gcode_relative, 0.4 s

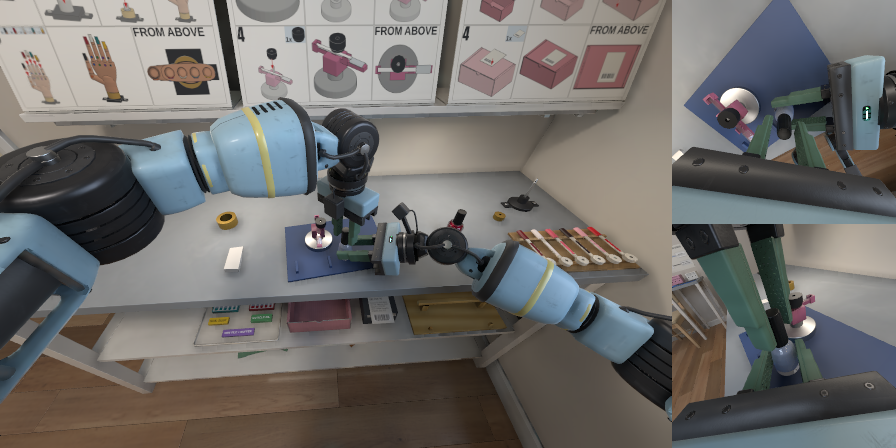R 573 -31 811, 27 92 -30, 96 -28 0, 32. L 572 -31 857, 0 0 -100, -70 -71 0, 31. Base. Head -1 43. Camera 228 -2 1210, 73 -2 -68, -3 -100 0

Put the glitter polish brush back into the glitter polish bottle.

T1 G91 G1 X0.0 Y0.0 Z0.0 A0.0 B0.0 C0.0 S20.5
T2 G91 G1 X-0.1 Y0.0 Z-0.3 A-0.1 B-0.1 C48.4 S31.3
